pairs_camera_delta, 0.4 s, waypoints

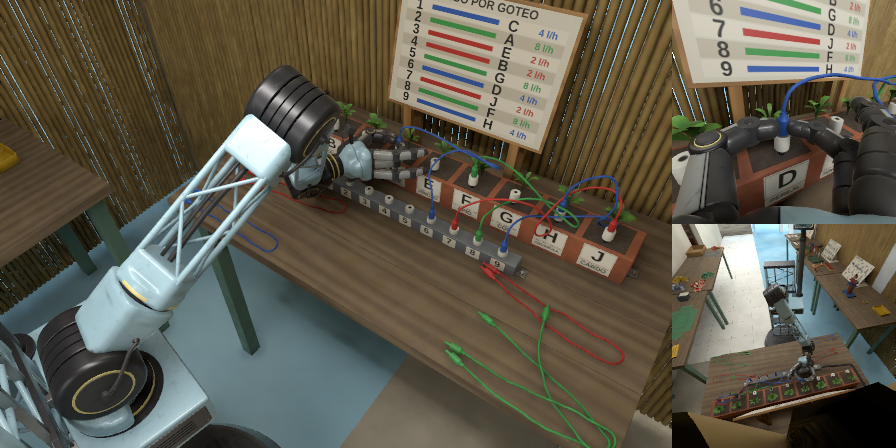R 165 -211 1327, 90 -36 26, 44 63 -64, 7, tips 0 -17 158, 30 94 176, 0 13 161, -30 94 176. Base. Camera 953, -6 -69 -72

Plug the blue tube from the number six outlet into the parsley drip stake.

position x=-11 y=+2 z=-6 rotation rx=-0.3 ry=+0.1 rz=+0.7 grip=+8 thumb thumb_x=+0 thumb_y=-6 thumb_z=+0 index index_x=+0 index_y=+6 index_z=-2 middle middle_x=+0 middle_y=+6 middle_z=+0 ring ring_x=+0 ring_y=+6 ring_z=-2 | base forward=+0 left=+0 turn_left=+0.0
